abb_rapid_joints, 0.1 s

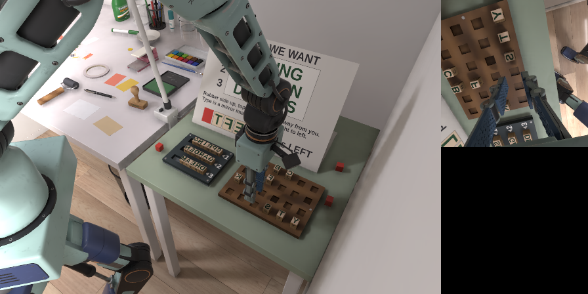R joints 10 43 23 110 -29 33 -102, 486 68 68, 0 0 -100, -71 -70 0, 28. Torso joints 356. Base. Camera 316 -364 673, 14 69 -71, 98 -21 -1
MoveAbsJ [10.3,42.6,23.4,110.2,-29.3,33.3,-101.9], vmax, fine, tool0;
g_MoveTo 28.2;
Set_torso [355.9];
Set_base [0.0,0.0,0.0];

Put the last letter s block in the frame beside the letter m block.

MoveAbsJ [12.6,44.2,23.4,107.1,-29.6,34.7,-104.7], vmax, fine, tool0;
Set_base [-0.1,0.1,0.0];
